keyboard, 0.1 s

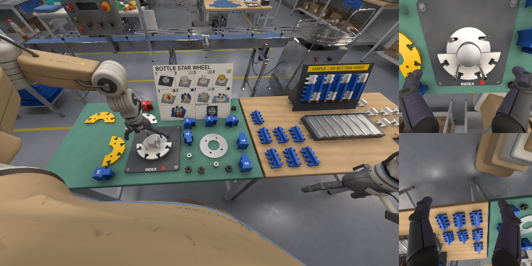R 413 450 90, 0 100 0, -99 0 12, 126, tips 0 -74 146, 0 74 147. L -239 511 333, -1 100 6, 100 1 6, 126, tips 0 94 133, 0 -90 136. Base. Head 17 54. Camera 621, 0 81 58, 100 0 0

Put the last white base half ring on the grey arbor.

L> a12 r2 w22 i2
